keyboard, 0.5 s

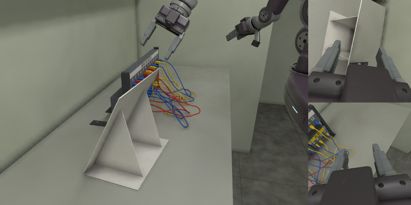R 384 209 1218, -35 53 77, 91 0 41, 53. L 3 164 763, -54 78 -34, -84 -46 28, 76. Base. Camera 563, 0 41 91, 100 1 0

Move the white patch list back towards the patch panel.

R> s1 z25 L> d74 r13 s19 z12
